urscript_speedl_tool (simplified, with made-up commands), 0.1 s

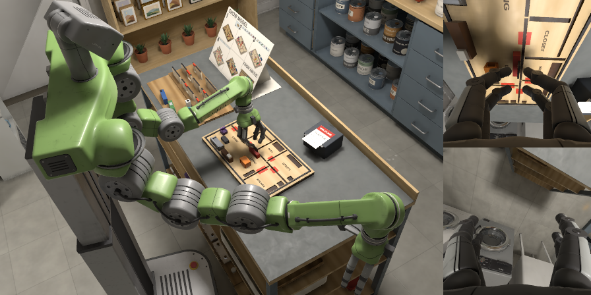R 272 1055 532, 0 100 0, 61 0 79, 126, tips 18 -74 147, 18 74 147, -18 74 147, -18 -74 147. L 8 1258 1200, 14 97 -21, 85 -1 53, 19, tips 18 18 146, 18 -17 147, -18 -17 146, -18 18 146. Base. Camera 1353, -7 73 68, 100 10 0

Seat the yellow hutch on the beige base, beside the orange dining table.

right: speedl(in_tool([0.000, 0.000, 0.000, 0.00, 0.00, 0.00]), a=5)
right: rq_move(0)
right: set_thumb([0.000, 0.000, 0.000])
right: set_index([0.000, 0.000, 0.000])
right: set_middle([0.000, 0.000, 0.000])
right: set_ring([0.000, 0.000, 0.000])
left: speedl(in_tool([0.218, -0.098, -0.110, -0.08, 0.15, -0.26]), a=5)
left: rq_move(217)
left: set_thumb([0.000, 0.000, 0.000])
left: set_index([0.000, 0.000, 0.000])
left: set_middle([0.000, 0.000, 0.000])
left: set_ring([0.000, 0.000, 0.000])
set_base([0.000, 0.000, 0.00])
